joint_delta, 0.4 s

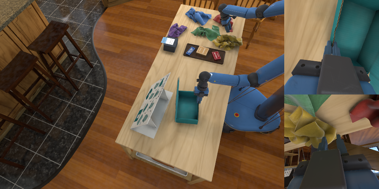R joints 12 43 34 -8 -108 -11, 526 -337 82, -53 -2 -85, -1 -100 3, 30. L joints 28 17 83 -20 -99 84, 454 500 82, -15 30 -94, 91 42 -1, 6. Torso joints 670. Base. Camera 407 1199 1296, 32 -38 -87, -84 -54 -7

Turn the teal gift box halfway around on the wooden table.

R499502496500501502500 L504505443507552515524 B500498499
